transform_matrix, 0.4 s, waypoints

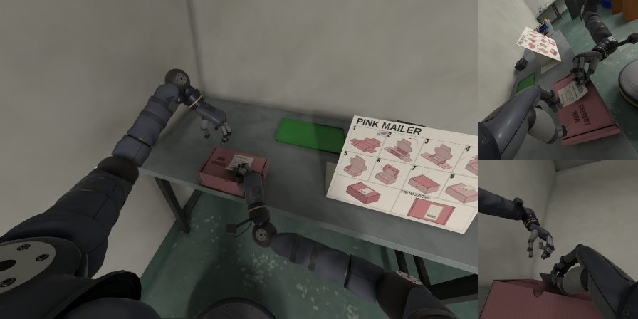R 512 172 107, 63 72 -27, 46 -7 89, 0, tips 13 41 123, 22 51 125, 5 51 125, -10 43 56, -22 42 51. L 582 274 166, -3 -2 -100, -17 98 -2, 32, tips 15 -24 124, 23 -70 125, 6 -70 125, -10 -40 66, -21 -39 60. Base. Head 19 46. Camera 126 27 591, 66 23 -72, 33 -94 0
right matrix: -0.624 0.456 0.634 0.512 0.687 -0.066 0.723 0.172 0.371 0.888 -0.272 0.107; gripper: 0.000; thumb: 0.013 0.041 0.123; index: 0.022 0.051 0.125; middle: 0.005 0.051 0.125; ring: -0.010 0.043 0.056; little: -0.022 0.042 0.051
left matrix: -0.984 -0.174 -0.030 0.582 -0.174 0.985 -0.021 0.274 0.033 -0.015 -0.999 0.166; gripper: 0.032; thumb: 0.015 -0.024 0.124; index: 0.023 -0.070 0.125; middle: 0.006 -0.070 0.125; ring: -0.010 -0.040 0.066; little: -0.021 -0.039 0.060
base: 0.000 0.000 0.000
head: 0.337 0.802

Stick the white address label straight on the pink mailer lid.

right matrix: -0.624 0.455 0.635 0.512 0.687 -0.066 0.723 0.172 0.371 0.888 -0.272 0.108; thumb: 0.015 0.057 0.117; index: 0.020 0.040 0.120; middle: 0.005 0.042 0.119; ring: -0.011 0.043 0.055; little: -0.021 0.041 0.052
left matrix: -0.998 -0.039 -0.045 0.570 -0.039 0.999 0.000 0.191 0.045 0.002 -0.999 0.136; gripper: 0.031; thumb: 0.015 -0.026 0.124; middle: 0.006 -0.069 0.125
